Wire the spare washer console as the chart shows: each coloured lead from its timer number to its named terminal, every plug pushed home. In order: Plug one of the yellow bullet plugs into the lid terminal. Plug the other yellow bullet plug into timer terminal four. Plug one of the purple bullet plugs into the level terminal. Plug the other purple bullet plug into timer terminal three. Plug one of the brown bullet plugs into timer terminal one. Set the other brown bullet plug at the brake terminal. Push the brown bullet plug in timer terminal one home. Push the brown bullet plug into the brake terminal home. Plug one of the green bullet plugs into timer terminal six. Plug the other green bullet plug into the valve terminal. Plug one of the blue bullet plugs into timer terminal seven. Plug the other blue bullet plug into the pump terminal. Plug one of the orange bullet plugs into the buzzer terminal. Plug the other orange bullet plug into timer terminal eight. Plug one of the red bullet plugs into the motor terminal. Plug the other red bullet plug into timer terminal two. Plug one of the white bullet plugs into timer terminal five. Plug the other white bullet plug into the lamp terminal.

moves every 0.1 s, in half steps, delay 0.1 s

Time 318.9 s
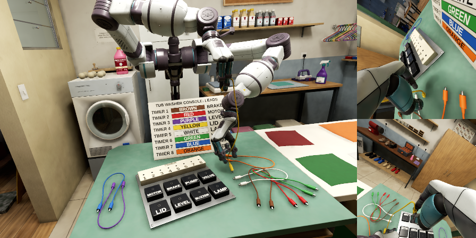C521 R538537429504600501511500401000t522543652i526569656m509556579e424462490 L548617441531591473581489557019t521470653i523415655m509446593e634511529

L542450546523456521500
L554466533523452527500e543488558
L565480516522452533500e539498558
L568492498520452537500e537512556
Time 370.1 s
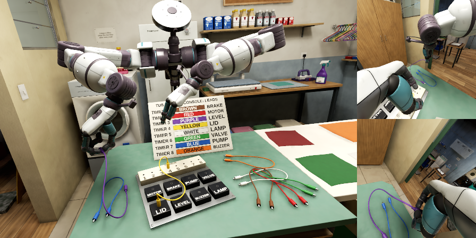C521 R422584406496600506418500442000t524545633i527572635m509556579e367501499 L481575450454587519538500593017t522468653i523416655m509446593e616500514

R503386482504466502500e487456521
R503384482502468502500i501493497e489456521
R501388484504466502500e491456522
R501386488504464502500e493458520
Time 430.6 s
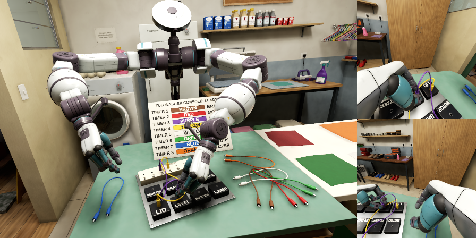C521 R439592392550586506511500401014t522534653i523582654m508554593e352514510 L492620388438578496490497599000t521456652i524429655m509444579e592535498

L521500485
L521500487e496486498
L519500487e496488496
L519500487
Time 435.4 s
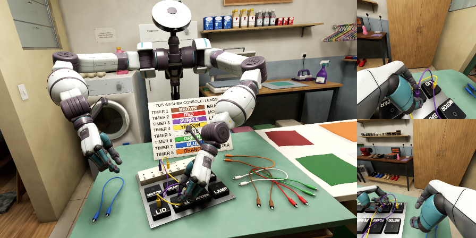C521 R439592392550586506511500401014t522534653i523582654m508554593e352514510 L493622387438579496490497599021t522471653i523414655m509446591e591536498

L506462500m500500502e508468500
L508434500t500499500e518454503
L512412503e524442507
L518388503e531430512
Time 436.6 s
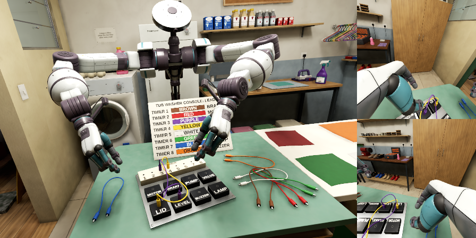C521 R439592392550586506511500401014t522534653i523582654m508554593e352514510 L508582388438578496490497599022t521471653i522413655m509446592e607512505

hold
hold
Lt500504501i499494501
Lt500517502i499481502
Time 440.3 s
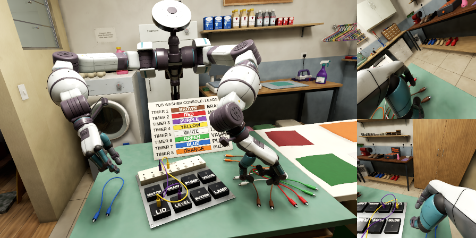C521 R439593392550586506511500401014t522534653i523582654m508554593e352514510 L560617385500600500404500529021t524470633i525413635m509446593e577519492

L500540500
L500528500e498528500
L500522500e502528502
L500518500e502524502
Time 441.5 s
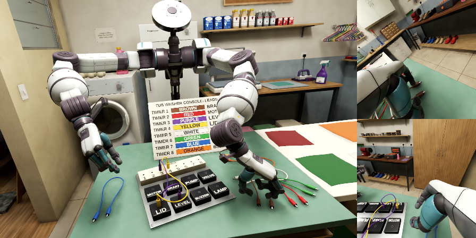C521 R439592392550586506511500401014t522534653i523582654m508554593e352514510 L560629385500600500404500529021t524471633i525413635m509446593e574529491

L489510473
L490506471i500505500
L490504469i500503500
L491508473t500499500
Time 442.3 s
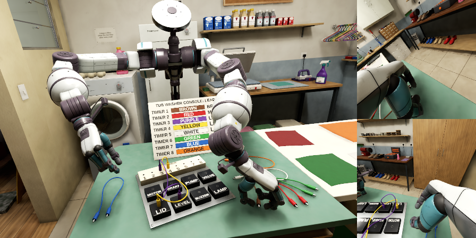C521 R439593392550586506511500401014t522534653i523582654m508554593e352514510 L557631376500600500404500529011t524465633i526421635m509446593e561537489

Li500499501
Li500499500
Lm501500500
L500504500
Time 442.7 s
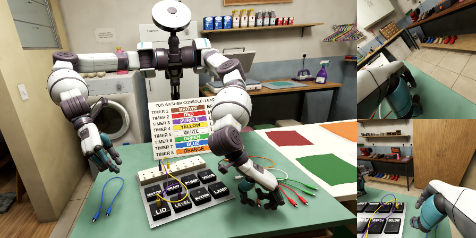C521 R439593392550586506511500401014t522534653i523582654m508554593e352514510 L557632376500600500404500528011t524464633i526420635m508446593e560537489

L500510500
L500512500
L500510500
L500510500
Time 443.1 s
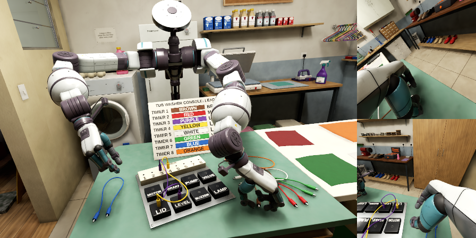C521 R439593392550586506511500401014t522534653i523582654m508554593e352514510 L557633376500600500404500528011t524464633i526419635m509446593e560539489

L500512500
L500512500
L500512500
L500512500
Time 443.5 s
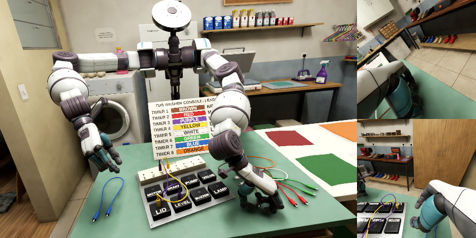C521 R439593392550586506511500401014t522534653i523582654m508554593e352514510 L557636376500600500404500528011t524464633i526419635m509446593e558541489

L500510500
L500510500
L500512500
hold
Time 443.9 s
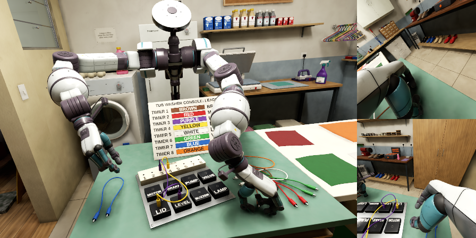C521 R439592393550586506511500401014t522534653i523582654m508554593e352514510 L557637376500600500404500528011t524464633i526420634m509446593e557542489

L500500500i499499502
Lt500500501
L500502498
hold
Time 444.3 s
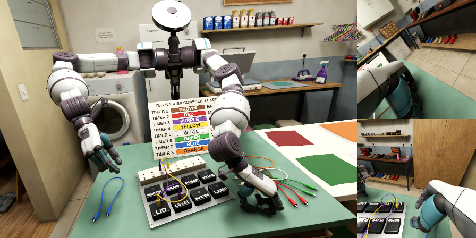C521 R439593392550586506511500401014t522534653i523582654m508554593e352514510 L557637376500600500404500528011t524464633i526420635m509446593e558542489

hold
hold
L503504510
L505504520
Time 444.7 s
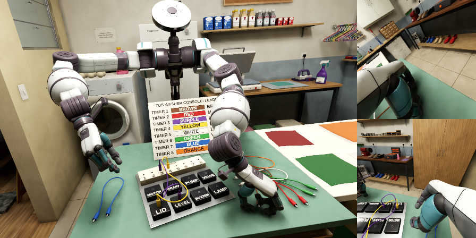C521 R439592392550586506511500401014t522534653i523582654m508554593e352514510 L557637376500600500404500528011t524464634i526420635m509446593e557542489

L509504525
L509502527i499498502
L509502527
L509504525
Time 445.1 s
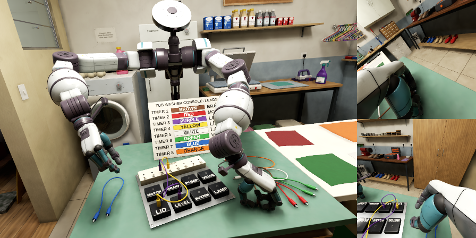C521 R439592392550586506511500401014t522534653i523582654m508554593e352514510 L559637382500600499404500528011t524464634i526420636m509446593e569537491

hold
L502504506502500500500
hold
Li500498500
Lt500499500i500502500
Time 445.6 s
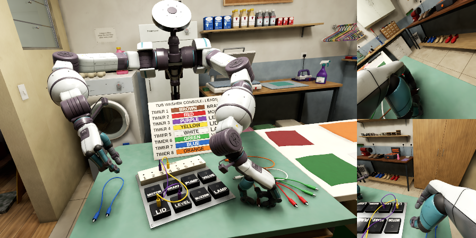C521 R439593392550586506511500401014t522534653i523582654m508554593e352514510 L559637384500600500404500529011t524464634i526419636m509446593e571536491

Lt500495500i501506500
Li501505500
Li501505500
Lt500498500i501505500
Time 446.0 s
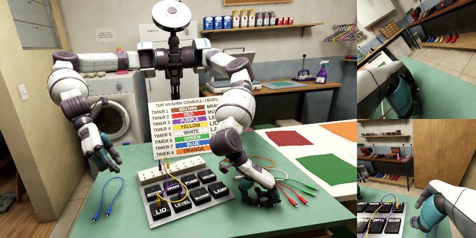C521 R439592392550586506511500401014t522534653i523582654m508554593e352514510 L560637384500600500404500528005t524460634i527424635m509446593e571536491

Li500505500
Lt500497499i500505500
Lt500500499i499500500
L500504500t500498498i500501499m500500498
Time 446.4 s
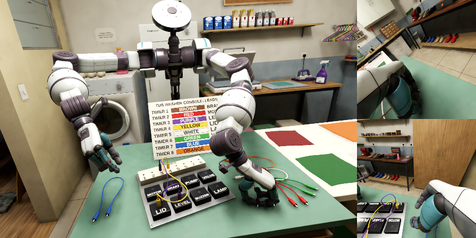C521 R439592392550586506511500401014t522534653i523582654m508554593e352514510 L559637384500600500404500529000t524458634i527429635m509446593e571536491

Lt500497498i500503498m500501496
hold
Lt500496499m500500496
Lm500500496
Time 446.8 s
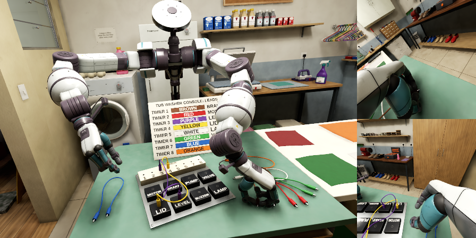C521 R439592392550586506511500401014t522534653i523582654m508554593e352514510 L559637384500600500404500529000t524458633i527430634m509446589e571537491

Lm500500496
Li501503499m500500496
Lm500500496
L500504500
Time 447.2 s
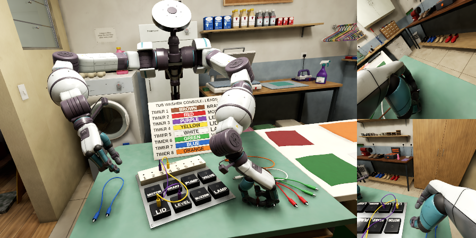C521 R439592392550586506511500401014t522534653i523582654m508554593e352514510 L559637384500600500404500529000t524457633i527430634m509446584e571537491

Lm500500496
hold
hold
Rt500498500i500502500 L500500498500502500500t501495498i500505498m500498499
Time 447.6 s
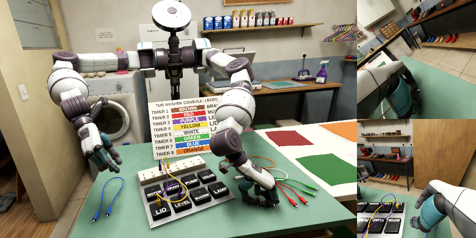C521 R439592392550586506511500401014t522534653i523582654m508554593e352514510 L559637384500600500404500528000t524457633i528430634m509446580e571537491

L500496498t501494498i500506498
L498486496500504500500i501506498
L498474494500506500500t501493498
L498460492502508500500i501506497
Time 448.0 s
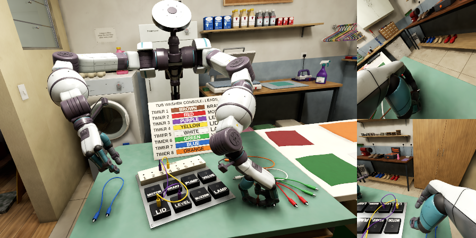C521 R439593392550586506511500401017t522532653i523584654m508555593e352514510 L559635384500600500405500531000t524457633i527430635m509444579e572536491

L499444490502510500500i501507497
L497420486502516498500e516446501
L495400484504522498500e518434501
L493386482504524498500e520430503
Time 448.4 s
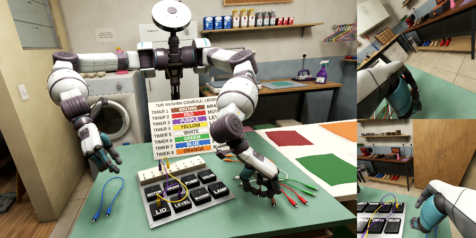C521 R439592392550586506511500401017t522532653i523584654m508555593e352514510 L559621381501600501409501540000t524457633i527430635m509444579e575528491

L495386484504522498500e518436505
L495386484504524498500e518436507
L495382484504524498500e516436509
L495384486504524498500e512440509
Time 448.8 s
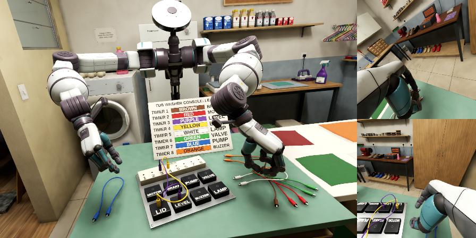C521 R439593392550586506511500401017t522532653i523584654m508555593e352514510 L557593377504600504419501558000t524457633i527430635m509444579e580510493

L497382486504522498500e507442510
L497382486504522498500e503444510
L495384486504524498500e501448510
L495384486504524496500e497452510
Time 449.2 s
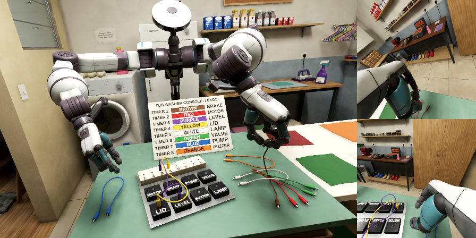C521 R439592392550586506511500401017t522532653i523584654m508555593e352514510 L556571374506600506428500570000t524457633i527430635m509444579e581500495

L495382486502524496500e493450510
L495384488502524498500e491450510
R500498500 L498384492502524496500e491452510
R500486502 L500386500502524496500e497454512
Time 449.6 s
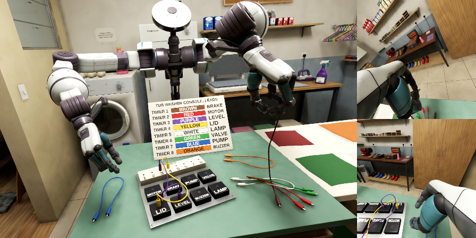C521 R439592392550586506511500401017t522532653i523584654m508555593e352514510 L555545371510599507442500582000t524457633i527430635m509444579e579489497

R508470502 L504380504502526496500e505454518
R539464520500496500500 L511382519502528496500e521450527
R572468538500492500500 L518392531502530496500e534450532
R598470547500488500500 L527398548502532496500
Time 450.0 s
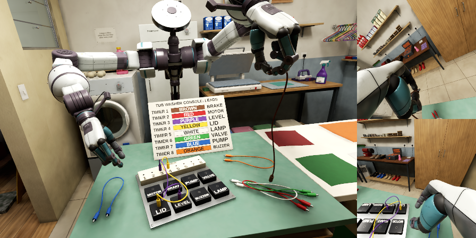C521 R444587395550586507513500401017t522532653i523584654m508555593e352511510 L557520373514599506460500592000t524457633i527430636m509444579e581479501

R609480554500488500500e525474479 L535408562502532496500
R611492558500488500500e531470476 L542426576502530496500
R613492556500486500500e536474472 L545440589502530496500
R611494556500486500500e540476470 L547456599500528496500
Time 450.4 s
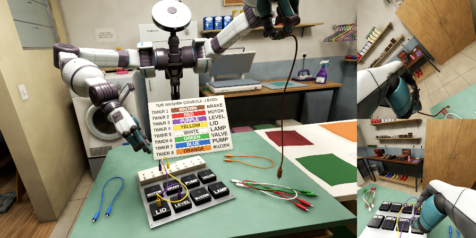C521 R467583407549586511522500402017t522532653i523584654m508555593e357505507 L564501388519598503483501599000t524457633i527430636m509444579e596470512

R611498558502488500500e544478468 L551476603502524496500
R611494556500488500500e550476467 L552484607502522496500
R611500556500486500500e552486465 L552496607502520498500
R611498556500486500500e554490465 L552502607504520498500
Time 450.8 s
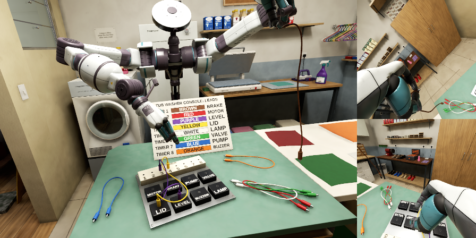C521 R492582420548587515531500405017t522532653i523584654m508555593e367499500 L575496410524597498502502600000t524457633i527430636m509444579e619468530

R611498556500488500500e562488463 L552504607504520498500
R611500556500488498500e564494463 L552508607502518498500
R611502556500488498500e566502463 L552512607502518498500
R611504556500488500500e570504464 L552514607504518498500
